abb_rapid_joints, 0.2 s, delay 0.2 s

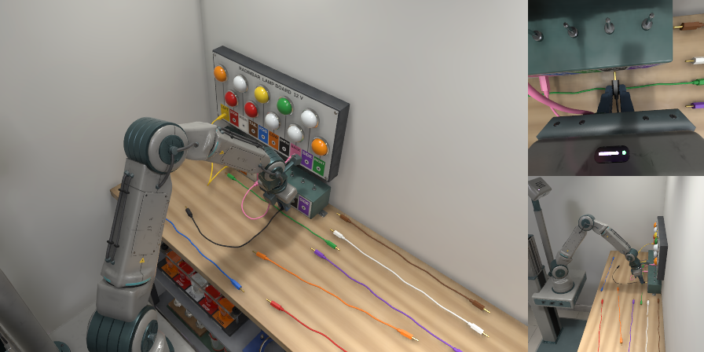R joints -29 32 -29 104 26 29 -15, 630 63 41, 33 0 -94, 1 -100 0, 12. Torso joints 454. Base. Camera -47 -486 960, 54 50 -68, 69 -72 1
MoveAbsJ [-29.0,32.4,-28.6,104.1,26.2,29.3,-14.7], vmax, fine, tool0;
g_MoveTo 12.3;
Set_torso [453.9];
Set_base [0.0,0.0,0.0];

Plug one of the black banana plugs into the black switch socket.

MoveAbsJ [-27.7,33.6,-27.8,102.0,26.8,30.0,-15.1], vmax, fine, tool0;
g_MoveTo 0.3;
Set_base [-0.1,0.0,0.0];
